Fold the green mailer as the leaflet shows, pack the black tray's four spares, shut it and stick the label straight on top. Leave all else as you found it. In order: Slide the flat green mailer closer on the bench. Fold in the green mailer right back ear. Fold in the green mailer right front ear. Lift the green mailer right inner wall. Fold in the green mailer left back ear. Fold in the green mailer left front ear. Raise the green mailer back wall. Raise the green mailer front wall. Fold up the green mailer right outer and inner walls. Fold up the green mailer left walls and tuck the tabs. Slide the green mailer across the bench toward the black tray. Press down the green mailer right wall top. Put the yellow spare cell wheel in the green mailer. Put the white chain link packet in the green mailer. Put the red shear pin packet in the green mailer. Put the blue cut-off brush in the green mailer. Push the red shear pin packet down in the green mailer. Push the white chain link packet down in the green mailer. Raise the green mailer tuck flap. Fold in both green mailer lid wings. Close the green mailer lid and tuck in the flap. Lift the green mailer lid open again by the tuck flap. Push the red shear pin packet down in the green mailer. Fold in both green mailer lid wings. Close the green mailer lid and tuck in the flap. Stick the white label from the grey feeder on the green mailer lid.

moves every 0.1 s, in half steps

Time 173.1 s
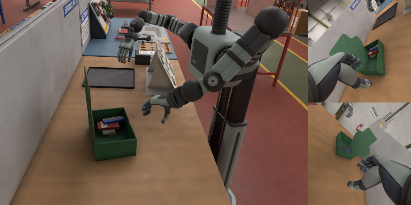C530 R468631589492598481461479410048t513509605i518570606m503570605r490570602e528596669 L506631459483598511582520446053t512494605i517428605m503428605r490427602e582541446

L481520547498476492500t500506500i500494500m500494500r500495500e440476534
L472528562499470488500t500507500i500492500m500492500r500493500
L466528570499466488500
L466530574497464488500
L466530574497464488500
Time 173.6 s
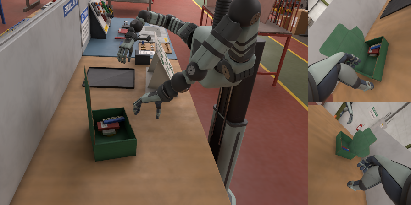C530 R468631589492598481461479410048t513509605i518570606m503570605r490570602e528596669 L498639476491599506595510472068t512500605i518420606m503420605r490420602e563535459

L466530574499464488500e408490593
L466530574499464488500e415496609
L466528572499464488500
L466528572499464488500
L468530572499464488500e447524613
